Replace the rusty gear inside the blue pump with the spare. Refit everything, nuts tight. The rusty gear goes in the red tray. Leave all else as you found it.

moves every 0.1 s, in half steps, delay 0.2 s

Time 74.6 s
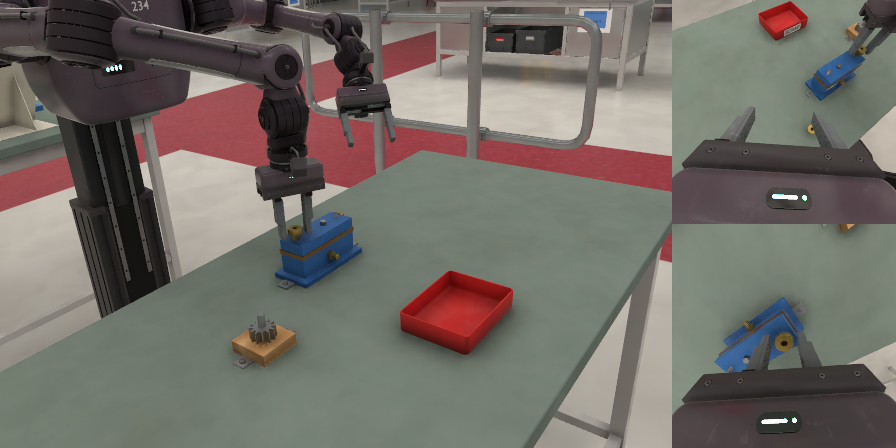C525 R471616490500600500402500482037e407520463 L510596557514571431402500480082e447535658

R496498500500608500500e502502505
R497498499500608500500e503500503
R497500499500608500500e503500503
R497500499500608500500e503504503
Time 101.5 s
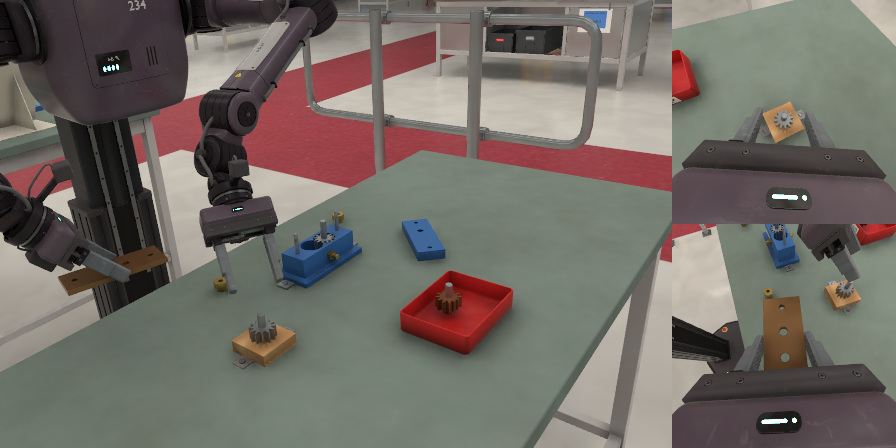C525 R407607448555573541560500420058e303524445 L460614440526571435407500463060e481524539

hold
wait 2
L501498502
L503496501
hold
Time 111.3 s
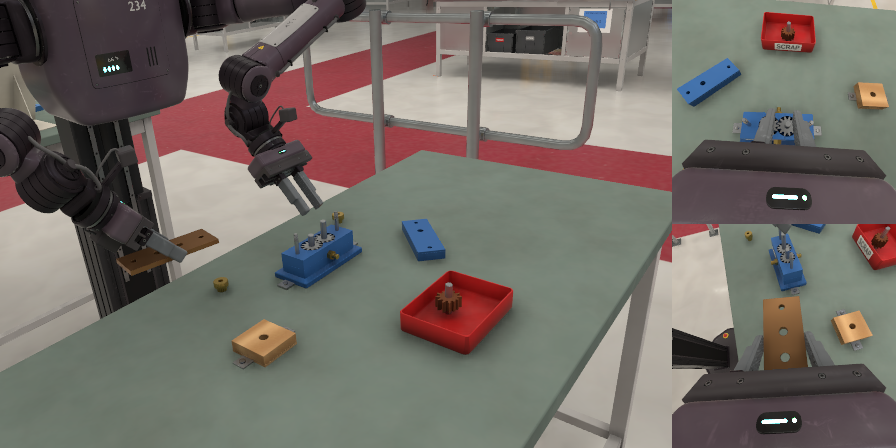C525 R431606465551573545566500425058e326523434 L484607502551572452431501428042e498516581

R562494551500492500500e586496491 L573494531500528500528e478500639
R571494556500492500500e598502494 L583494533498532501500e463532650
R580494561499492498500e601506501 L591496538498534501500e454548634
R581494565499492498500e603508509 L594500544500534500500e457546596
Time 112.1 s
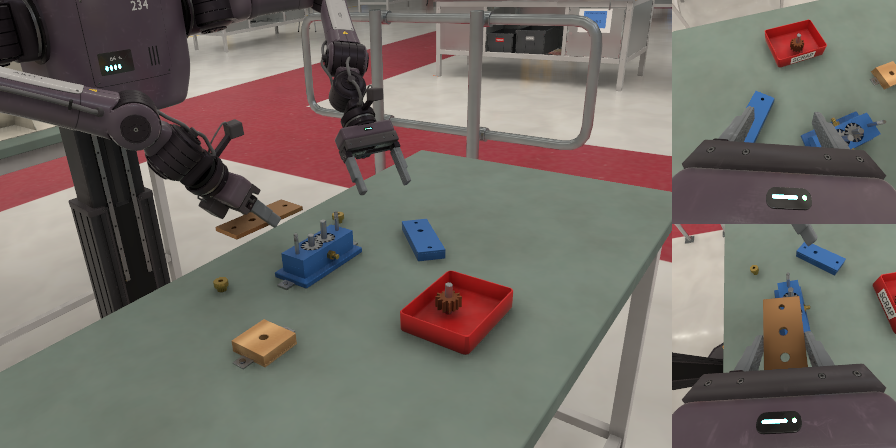C525 R465606491545573551575500434058e366525435 L521609518522573435405500468084e487524628

R562508551502494499500 L538554521500526500500
R545524537502496499500 L519540513500518500500
R521532519499498498500 L505520507500510500500
R505532507 L498504501
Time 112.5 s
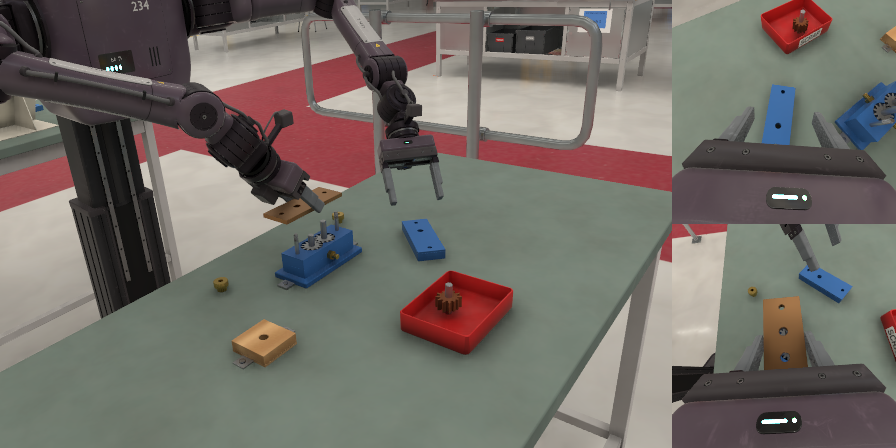C525 R480609503542573553578501437058e383528442 L531620522508573432401499487084e491525622

R495520498e510512507 L494498501e498518501
R494506496
hold
R497496499
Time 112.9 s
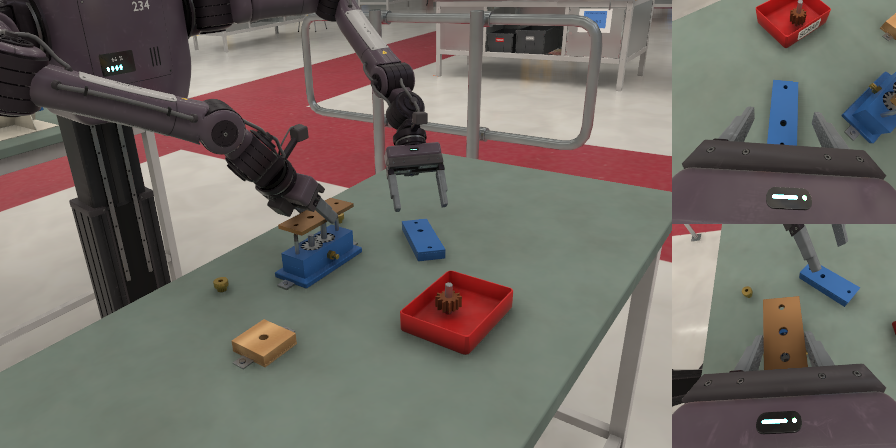C525 R481614503543573553578500438058e386531444 L531621522507573432401500489084e490527623

hold
hold
hold
R492496497 L492496497
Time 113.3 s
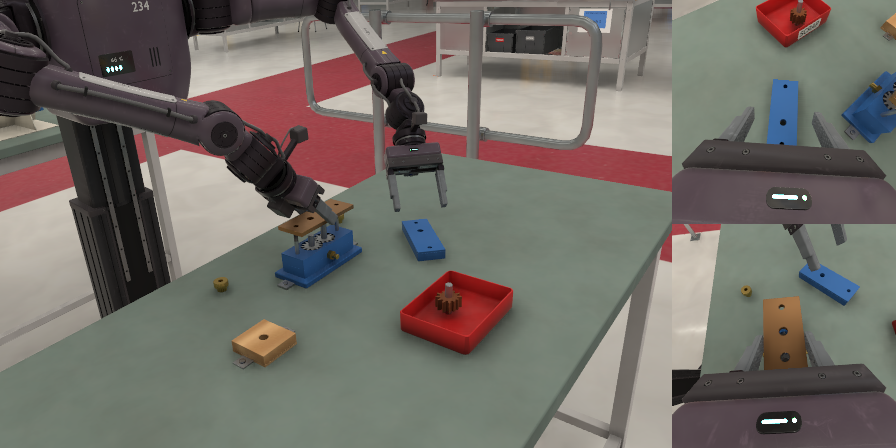C525 R482614503543573553578500438058e386531444 L532621522507573432401500489084e490527623

R491496495
hold
hold
hold
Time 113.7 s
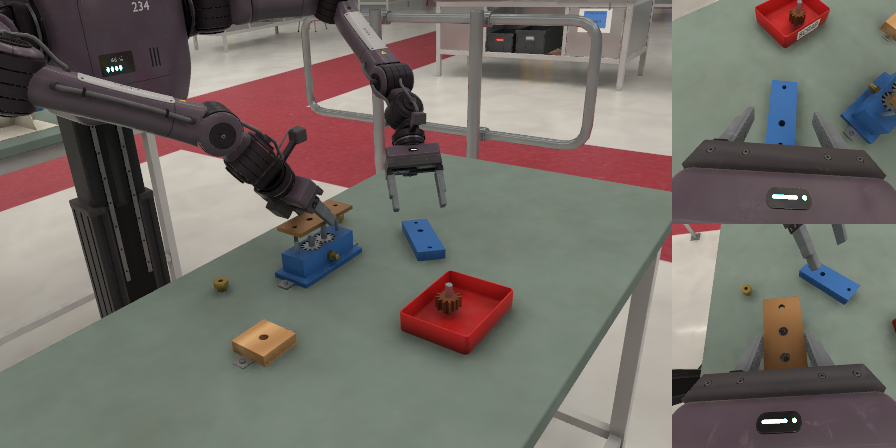C525 R481615503543573553578500438058e385531443 L531621522507573432401500489084e490527623

hold
R497500499
R496506500
R496508500
R496506500
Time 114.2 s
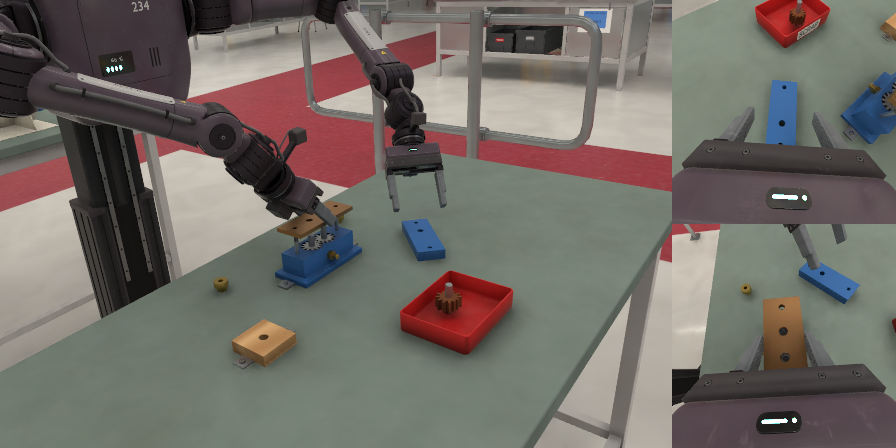C525 R481616503543573553578500438058e385531443 L531621522507573432401500489084e490527623

R496506500
R496506500
R497508499
R497508499
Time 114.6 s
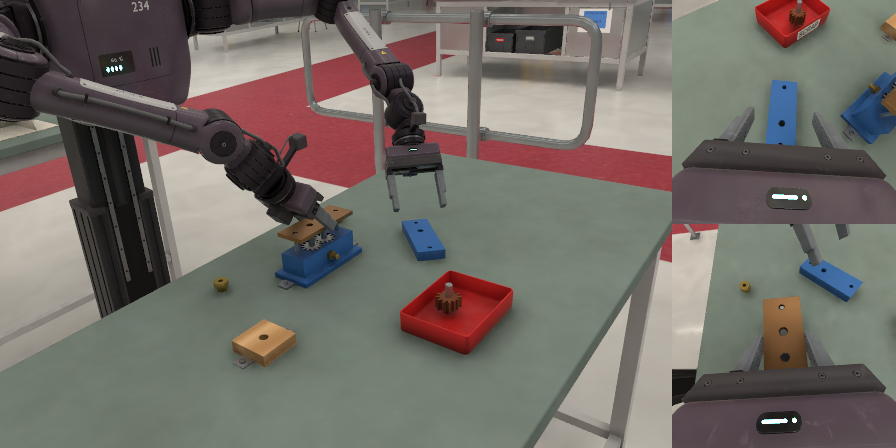C525 R481618503543573553578500438058e386533444 L531621522507573432401500489084e490527623

R496506500
R496504500
R496506500
R496506500
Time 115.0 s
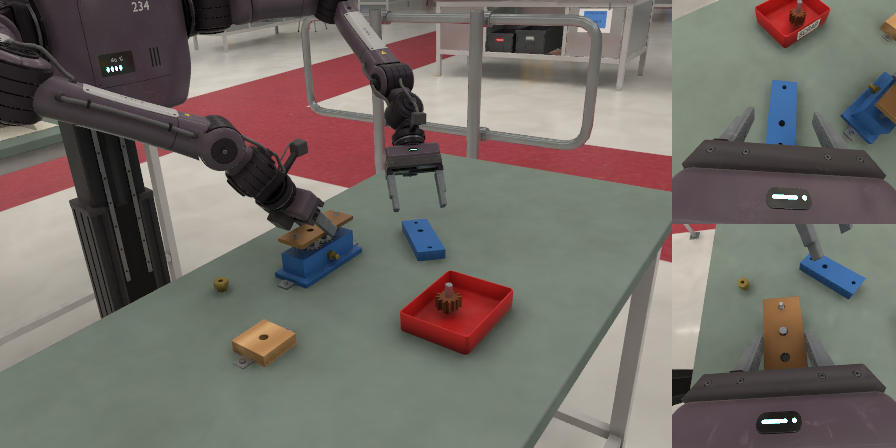C525 R481621503543573553578500438058e386534444 L531621522507573432401500489084e490527623

R496506500
R497508499
R497508499
R496506500
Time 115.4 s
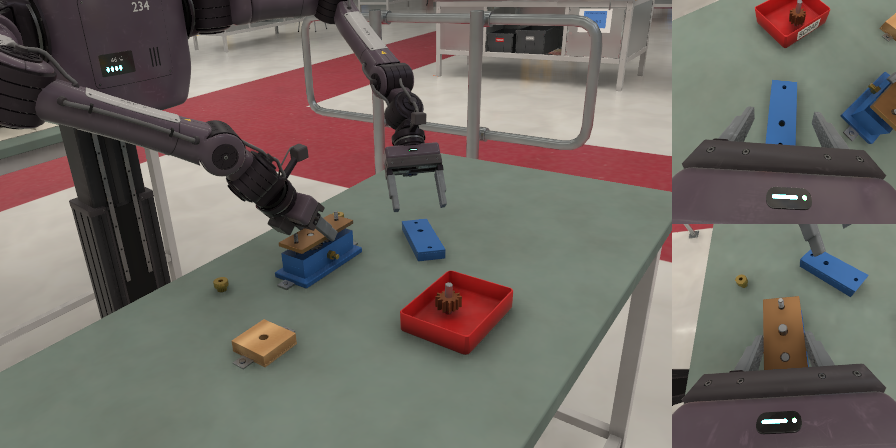C525 R481624503543573553578500438058e387536445 L531621522507573432401500489084e490527623

R496506500
R496506500
R497504499
R497500499
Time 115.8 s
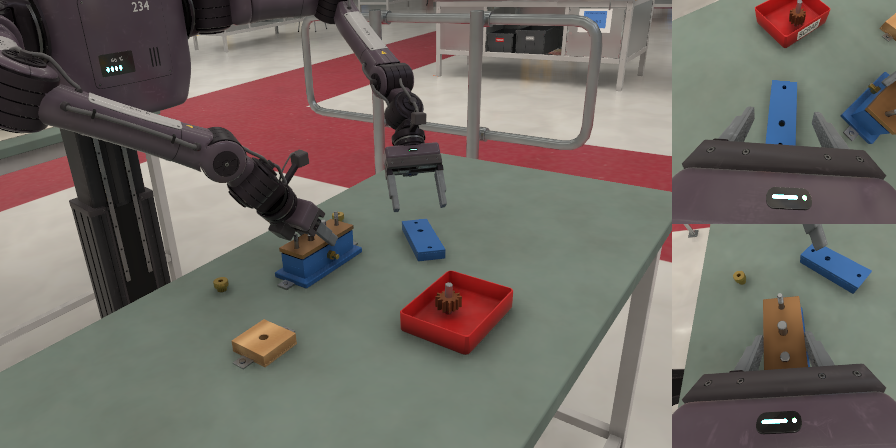C525 R481626503543573553578500438058e387537446 L531621522507573432401500489084e490527623

R496498500
hold
hold
L498512486
L499526472
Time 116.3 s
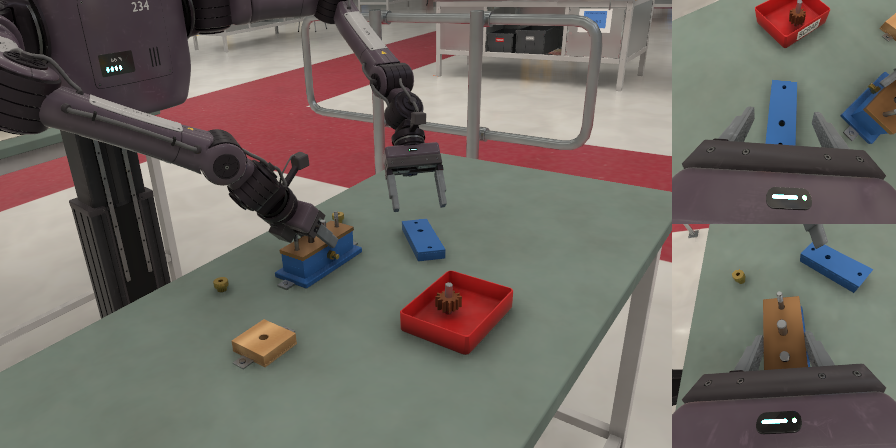C525 R481626503543573553578500438058e387537446 L531621522507573432401500489084e490527623

L500536471
L501536478
L497534488
L497532497
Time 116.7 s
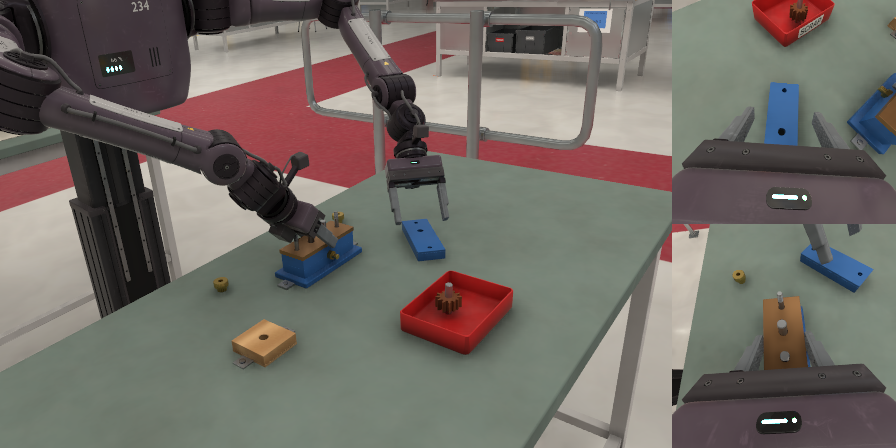C525 R481626503543573553578500438058e387537446 L532630516507573432401499489084e494530615

L498530501
L497522499
L496512502
L496502500
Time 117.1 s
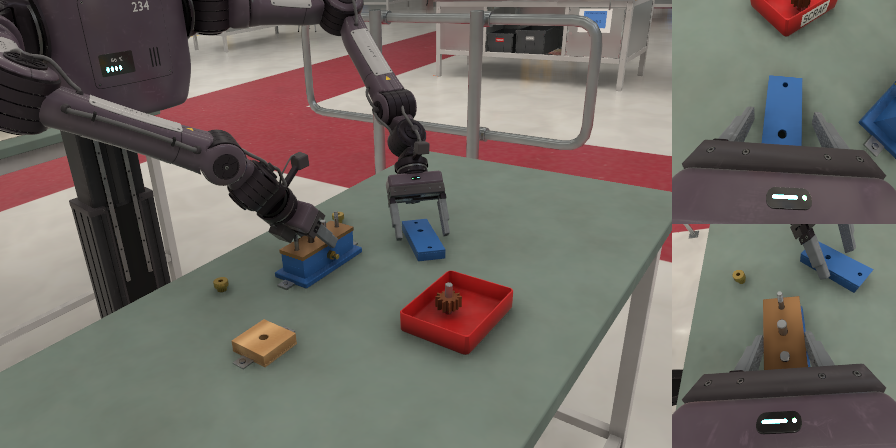C525 R481626503543573554578500438058e387537446 L532636516507573432401500489084e495533611

hold
R498500501500500500526 L498496501502500499460
L498496501502500499460
L496498500500500500460
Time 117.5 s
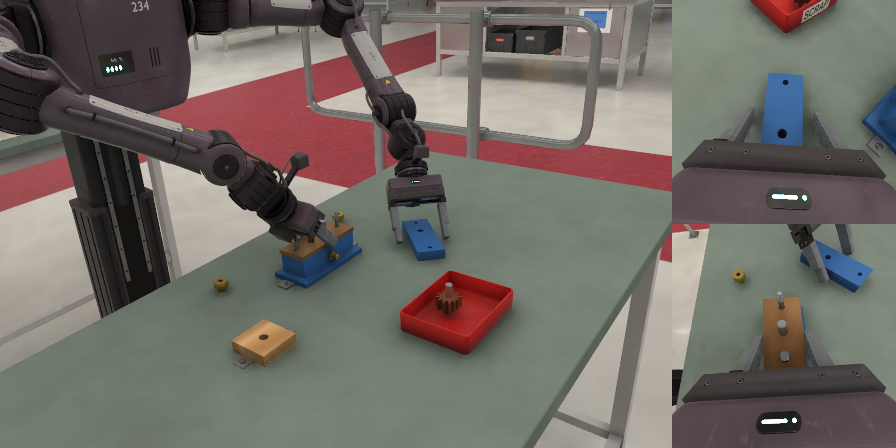C525 R481626503543573554578500438058e387538446 L532636516507573432401500489084e495533611

hold
L498498501500500500460
R496498500 L498498501500500500460
L498496501500500500490
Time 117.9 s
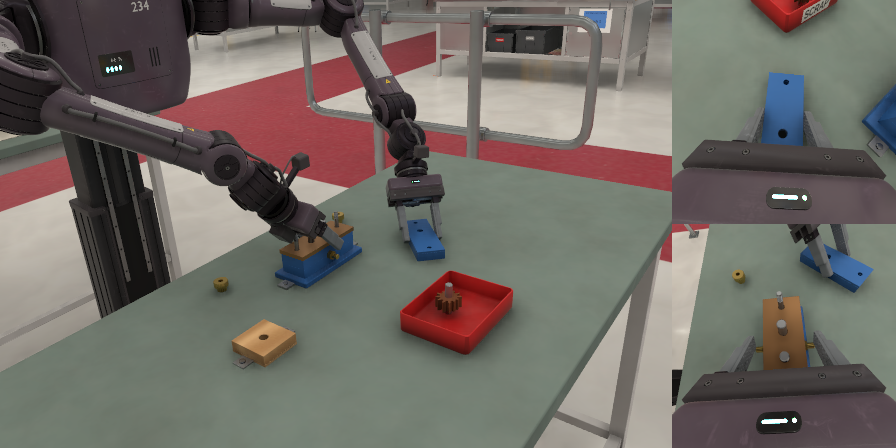C525 R481626503543573554578500438084e387538446 L532636516507573432401500489054e495533611

L498496501500500500490
L497496499500500500490
hold
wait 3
R492474492 L496470502
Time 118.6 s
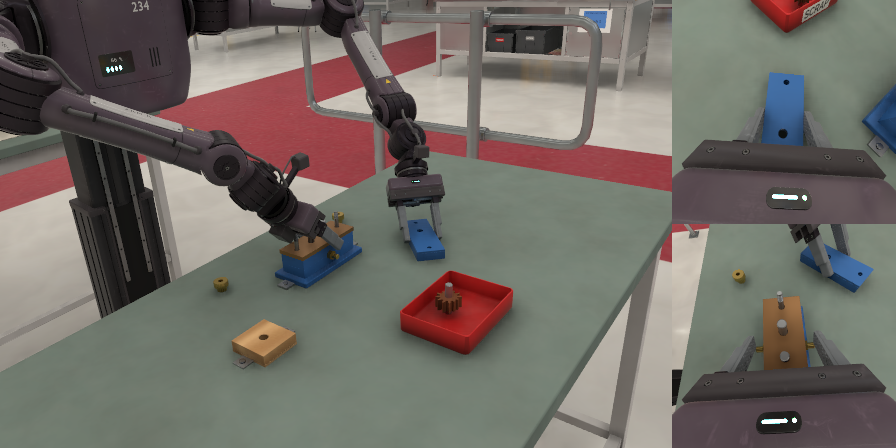C525 R481626503543573554578500438084e387538446 L532636516507573432401500489054e495533611

R487450486 L496440502
R481434482 L497408497
R477430482498500501470 L489392496
R468432477497500503500 L474394492499502498500
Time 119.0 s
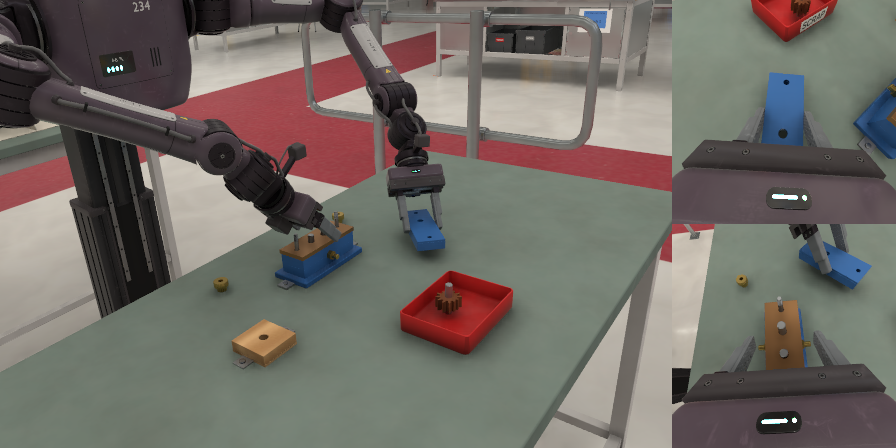C525 R479618500543573553578500437084e383532442 L532626516507573433401499489054e493529616

R454444475492504508500 L459408486499506498500
R429472468484510518500 L446434482500518500500
R409496464476516526500 L438456479498532501500
R398510462474518529500 L431476478498538501500e508486483
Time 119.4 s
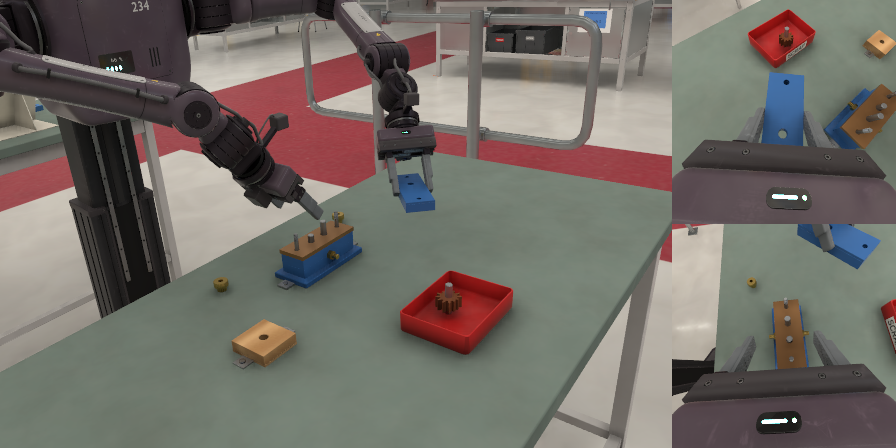C525 R466606494538581544574502433067e375522438 L522606513501573432400500498054e490525623

R395514461473518532500 L425484474500538500500
R396526463469518533500 L416490474500536500500
R401540465468520536500 L412496473500536500500
R426560471470520535500e554494524 L412496473500536500500
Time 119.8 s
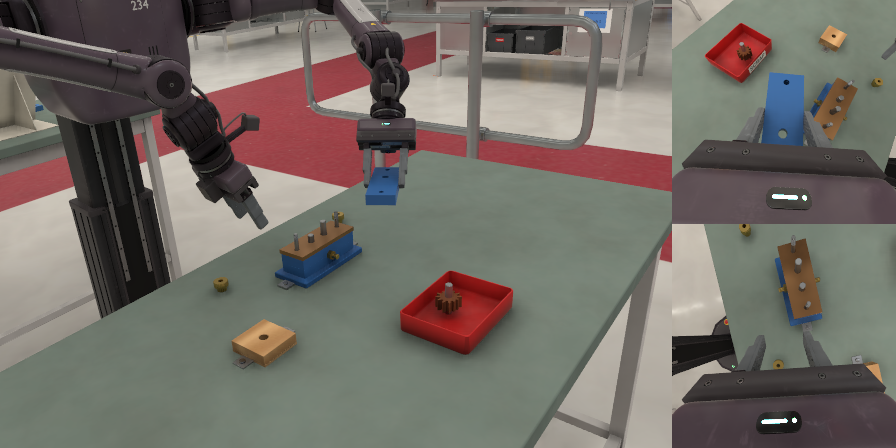C525 R444611486521596521563503423054e370514436 L505604507482573434404500527054e492522620

R454572481471518533500 L412496473500538500500
R476564491477514523500 L417498476500536500500
R489542496487508515500 L420502477498534501500
R493520499494504507500 L433514482500528500500
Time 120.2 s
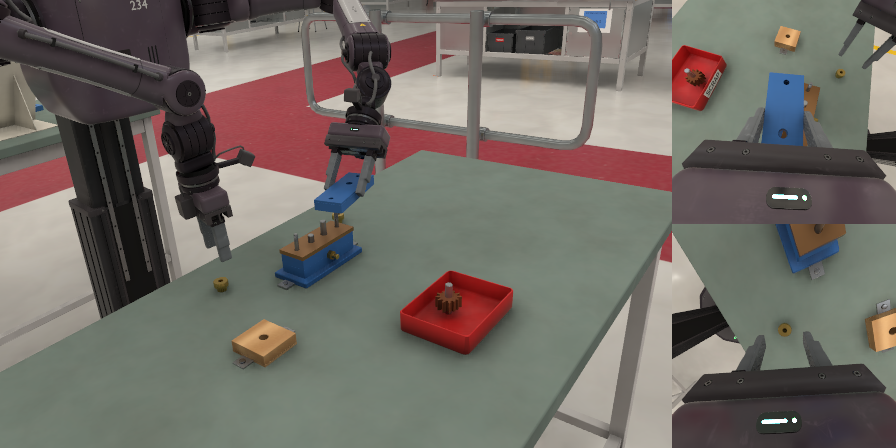C525 R436623482503600503554501416054e383516442 L489604503466573441413500550054e495522612

L453526488500518500500
L473532494500508500500
L488532499e506508478
L498518501e504500485
